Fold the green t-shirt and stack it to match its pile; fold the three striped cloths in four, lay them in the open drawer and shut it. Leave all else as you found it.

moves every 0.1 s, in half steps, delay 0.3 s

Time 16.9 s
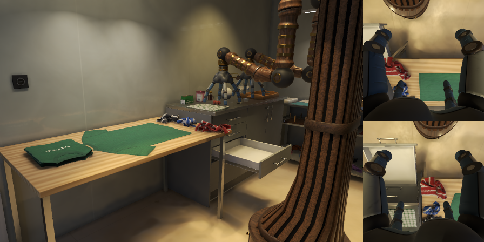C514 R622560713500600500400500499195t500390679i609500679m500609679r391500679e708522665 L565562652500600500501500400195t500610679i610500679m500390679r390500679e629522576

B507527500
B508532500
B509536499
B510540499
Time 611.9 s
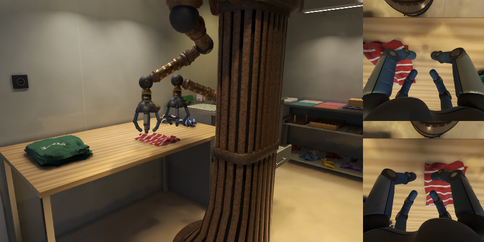C514 R493603672500600499400500499059t500461679i539500679m500540679r461500679e593562666 L448603626500600500501500400059t500540679i540500679m500460679r460500679e535478644

Re481516445
Re484510457
hold
hold
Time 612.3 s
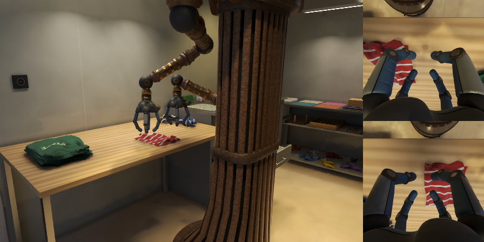C514 R493603672500600500400500499059t500461679i539500679m500540679r461500679e590566653 L448603626500600500501500400059t500540679i540500679m500460679r460500679e535478644

hold
Le507520493
Le524542483
Le533558474
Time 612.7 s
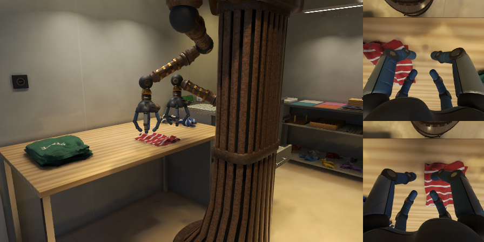C514 R493603672500600500400500499059t500461679i539500679m500540679r461500679e588567647 L448603626500600500501500400059t500540679i540500679m500460679r460500679e535478644

Le532560472
Le529562469
Le526564467
Le523564465
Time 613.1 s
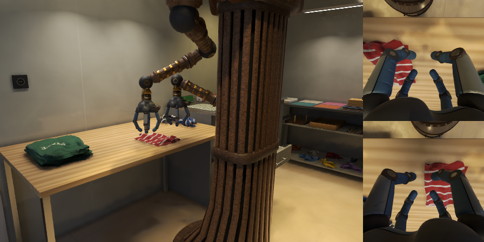C514 R493603672500600500400500499059t500461679i539500679m500540679r461500679e588567647 L448603627500600500501500400059t500540679i540500679m500460679r460500679e540486641

Le519564462
Le516562460
Le513562458
Le510562458
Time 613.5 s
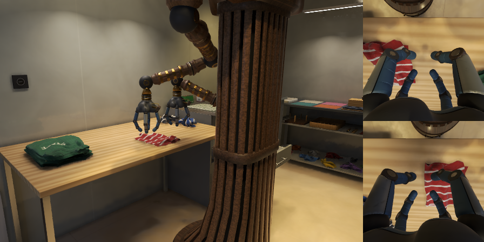C514 R493603672500600500400500499059t500461679i539500679m500540679r461500679e588568647 L448603627500600500501500400059t500540679i540500679m500460679r460500679e547499633

Le506562457
Le502560455
Le499558453
Le496558453
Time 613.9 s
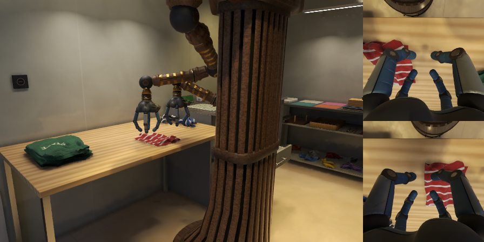C514 R493603672500600500400500499059t500461679i539500679m500540679r461500679e588567647 L448603627500600500501500400059t500540679i540500679m500460679r460500679e551513624

Le492558453
Le489556450
Le486552451
Le483550451
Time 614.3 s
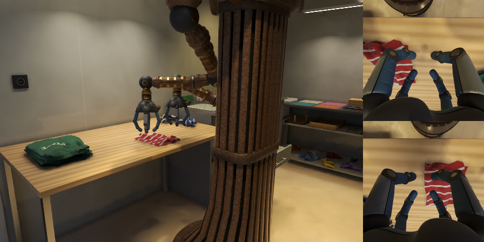C514 R493603672500600500400500499059t500461679i539500679m500540679r461500679e588567647 L448603626500600500501500400059t500540679i540500679m500460679r460500679e551526613

Le480550449
Le477548449
Le474546450
Le471544450
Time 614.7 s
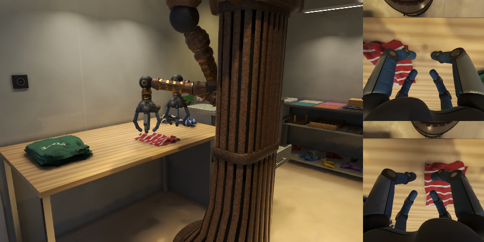C514 R493603672500600500400500499059t500461679i539500679m500540679r461500679e588567647 L448603626500600500501500400059t500540679i540500679m500460679r460500679e549538601

Le470540452
Le468538452
Le465536453
Le463534452
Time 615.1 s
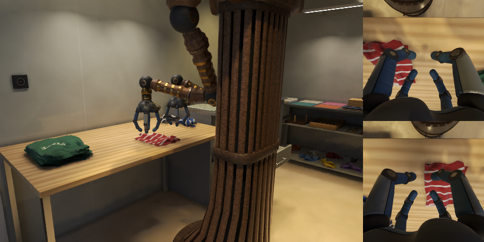C514 R493603672500600500400500499059t500461679i539500679m500540679r461500679e588567647 L448603627499600500501500400059t500540679i540500679m500460679r460500679e545549590

Le460532452
Le459530454
Le458528456
Le457524457
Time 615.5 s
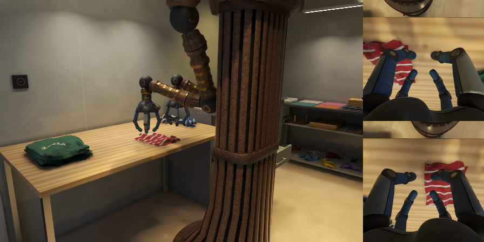C514 R493603672500600500400500499059t500461679i539500679m500540679r461500679e588567647 L448603626500600500501500400059t500540679i540500679m500460679r460500679e538557578

Le457522457
Le457518460
hold
hold
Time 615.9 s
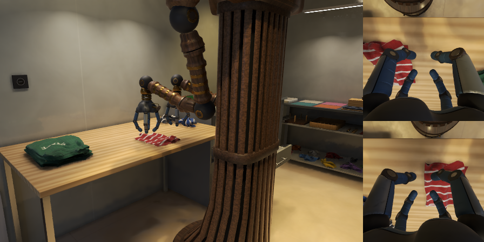C514 R493603672500600500400500499059t500461679i539500679m500540679r461500679e588567647 L448603626499600500501500400059t500540679i540500679m500460679r460500679e529563568

hold
R500498510 L502510518t500501500i501500500m500499500r499500500e500498517
R499498519t500499500i501500500m500501500r499500500 L502522538t500502500m500498500r498500500e508490540
R498500523 L501526547e518482554
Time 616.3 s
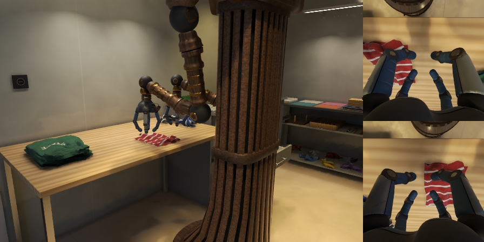C514 R493603672500600500400500499059t500461679i539500679m500540679r461500679e588567647 L448603626500600500501500400059t500540679i540500679m500460679r460500679e524565562

R497500525e492498504 L501524547t500502500i502500500m500498500r498500500e521478557
R498498523 L501522547e511482547
R499498522t500499500i501500500m500501500r499500500 L500522544t500501500i502500500e501488537
R498498520 L500524544t500501500m500499500r499500500
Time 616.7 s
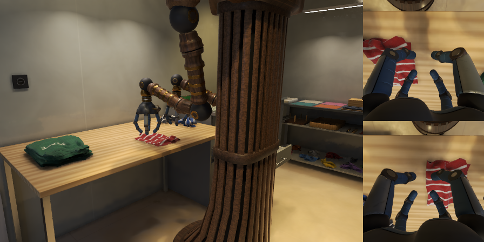C514 R492603676500600500400500499061t500460679i540500679m500540679r460500679e586567648 L448607634501600500501500400062t500541679i541500679m500459679r459500679e526563570

R497498522 L502524546t500501500i502500500m500498500r498500500
R498498523 L500524544t500501500
R498498520 L499522543i501500500m500499500
R499498512 L500512524
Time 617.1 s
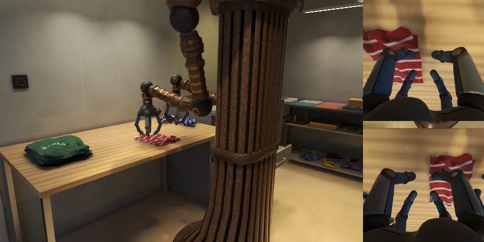C514 R492603681500600500400500499062t500459679i541500679m500541679r459500679e585567651 L448613644501600500501500400065t500543679i542500679m500458679r458500679e527560579

hold
hold
hold
hold
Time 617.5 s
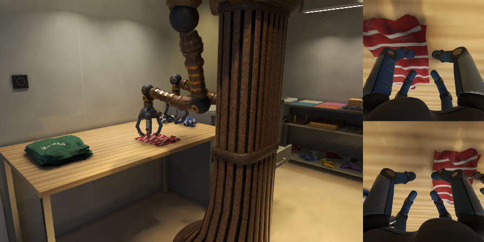C514 R491603686500600500400500499063t500459679i541500679m500541679r459500679e585565656 L448617653500600499501499400067t500543679i544500679m500456679r456500679e526557585

hold
L502500501
R501498498
L501500498
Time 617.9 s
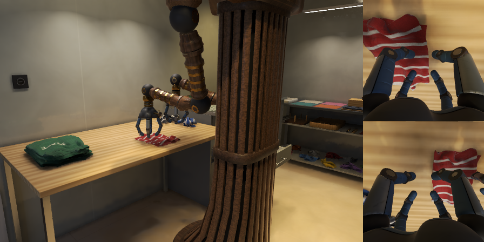C514 R491603686500600500400500499063t500459679i541500679m500541679r459500679e585565656 L448617653500600500501500400067t500543679i544500679m500456679r456500679e526558584

hold
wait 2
L500514500
L499530504
L497536505
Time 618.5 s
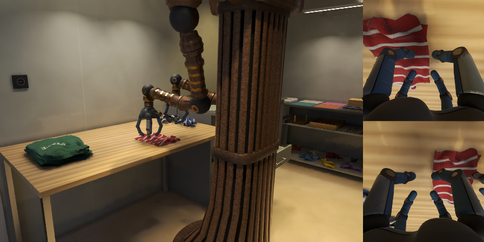C514 R491603686500600500400500499063t500459679i541500679m500541679r459500679e585565656 L448618653500600500501500400067t500543679i544500679m500456679r456500679e526557584

L497534505
L499528502e497496508
L501518498
L501514498
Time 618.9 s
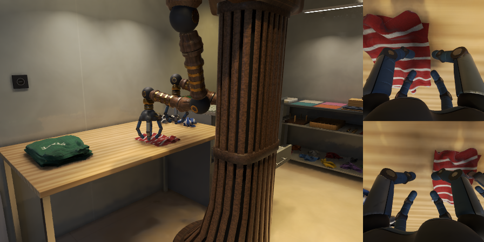C514 R491603686500600500400500499063t500459679i541500679m500541679r459500679e585565656 L448623655500600500501500400067t500543679i544500679m500456679r456500679e525558585

L501514498
L500508497
R501500498
hold
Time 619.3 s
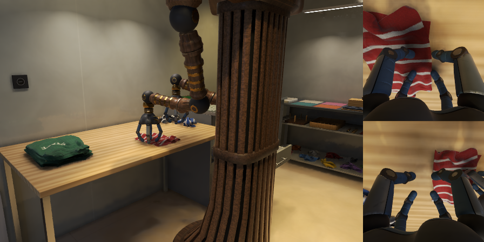C514 R491603686500600500400500499063t500459679i541500679m500541679r459500679e585565656 L447628655500600500501500400067t500543679i544500679m500456679r456500679e525558585

hold
L500506497
L500510497
hold
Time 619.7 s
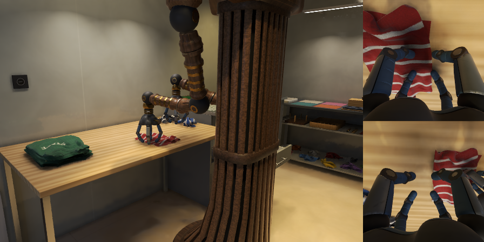C514 R491603686500600500400500499063t500459679i541500679m500541679r459500679e585565655 L447629655500600500501500400067t500543679i544500679m500456679r456500679e524558585

hold
Li501499501m501499500
R500498497
Lt500497500i499499501m501502500r503500500
L501508498t500496500i497499501m500504500r505500500
L504508501t500495500
L508508503t500495500i497499501m500504500r505500500
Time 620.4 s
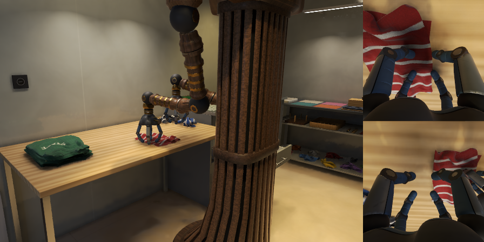C514 R491603686500600500400500499063t500459679i541500679m500541679r459500679e585565656 L447629656501600500501500400067t500543679i543501678m500457678r456500679e524558585

L507508505t500495500i495499501m500506500r507500500
L507508505t500495500i491498501m501505501r504500500
L507508505t500493500i490498501m501505501r506500500
L507508505t500495500i491498501m501509500r506500500
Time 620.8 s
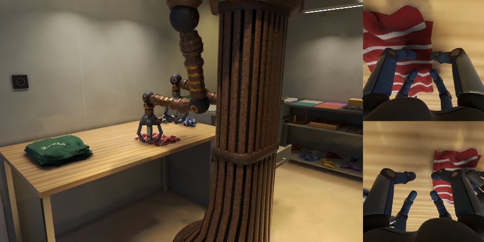C514 R491603686500600500400500499063t500459679i541500679m500541679r459500679e585565656 L448629656500600500501500400057t500538679i539502678m499461678r461500679e524557585

L507508505t500494500i504498501m501506500r507500500
L508508503t500495500m501510500r510500500
L508508503t500493500m501506500r512500500
L506508502t500489500m501510500r511500500
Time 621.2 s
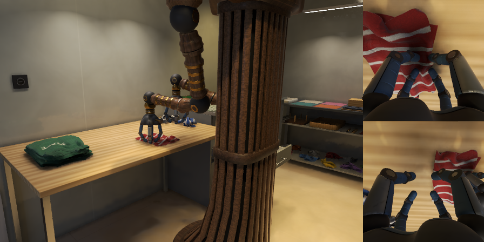C514 R491603686500600500400500499063t500459679i541500679m500541679r459500679e585565656 L450629658500600500501500400042t500531679i528502678m499469679r468500679e525557586

Lt500489495i483499494m501515493r515499492
Lt500478486i464499482m501532480r530499479
Lt500471479i452499470m501541467r540499467
Lt500476484i465499476m499533474r533499474
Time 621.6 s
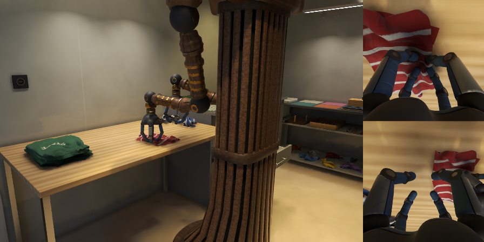C514 R491603686500600500400500499063t500459679i541500679m500541679r459500679e585565656 L450629659500600500501500400025t500522679i533501678m499478679r479501679e525557586

Lt500478485i468499477m499531476r532499476
Lm499530477
hold
hold
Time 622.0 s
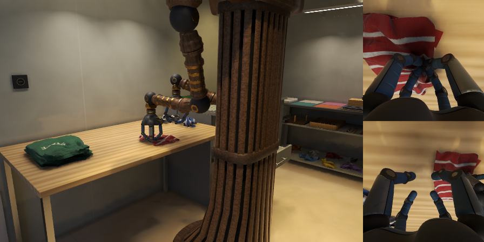C514 R491603686500600500400500499063t500459679i541500679m500541679r459500679e585565656 L451630659500600500501500400006t500514674i517500673m501488672r487501673e525557586

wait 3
L500496497507500493500
L500488497515500486500
L500484497516500484500
L499482494516500484500e499494512
L501482496517500483500e498494513
L500482497517500483500
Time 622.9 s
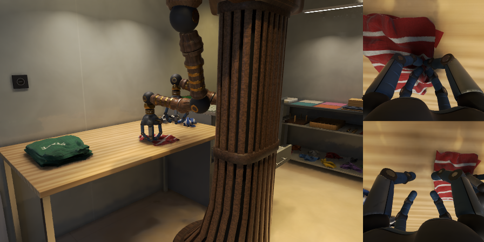C514 R491603686500600500400500499063t500459679i541500679m500541679r459500679e585565656 L451629659505600506501506400006t500514674i517501673m501489672r487501673e525557585

L498484496518500481500
L498486496521500478500
L499486494523500477500
L499486494523500477500
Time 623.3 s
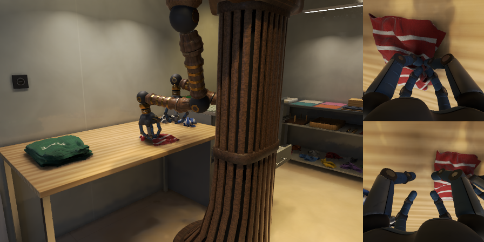C514 R491603686500600500400500499063t500459679i541500679m500541679r459500679e585565655 L451625659517597518503518402006t500514674i517501673m501489672r487501673e525557587

L500486497523500477500
L500486497521500478500e479492522
L500490497512500486500
hold
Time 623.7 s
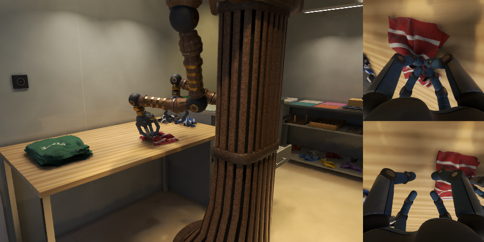C514 R491603686500600500400500499063t500459679i541500679m500541679r459500679e585565655 L451622659533588534507533406006t500514674i517501673m502489672r487501673e522556589

hold
hold
hold
R480516491 L500504497501500498500
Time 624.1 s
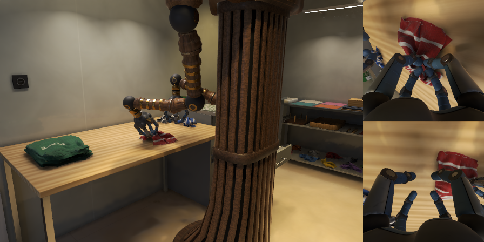C514 R491603686500600500400500499063t500459679i541500679m500541679r459500679e585565655 L452620660541581542511542410006t500514674i517501673m502489672r487501673e519555591

R457532482 L498508496
R448536480 L496510495503500500500
R448534480 L497508493504500498500
R449534479 L497508493
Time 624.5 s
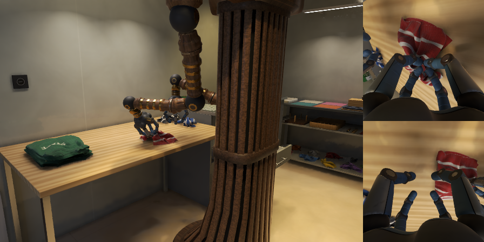C514 R489604686500600500400500499063t500459679i541500679m500541679r459500679e584565656 L452620660542580542511542410006t500514674i517501673m502489672r487501673e519555591

R454536482 L499508494501498498500
R469538488 L501508496
R487538494 L500508497
R495538497 L498506496
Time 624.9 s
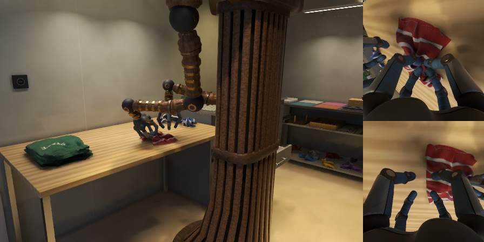C514 R479612682501600500400501499063t500459679i541500679m500541679r459500679e577563662 L451622659543579544511543410006t500514674i517501673m502489672r487501673e518556591

R497538498 L498504496
R498530499 L500502497
R500522497
R500518497e502498504
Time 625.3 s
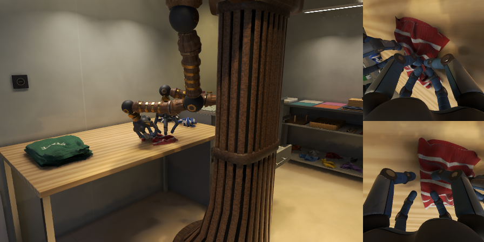C514 R473622680501600500400501499063t500459679i541500679m500541679r459500679e575563662 L451624659543579544512543411006t500514674i517501673m502489672r487501673e517556590

R501516498e501498506
R501510498
hold
hold
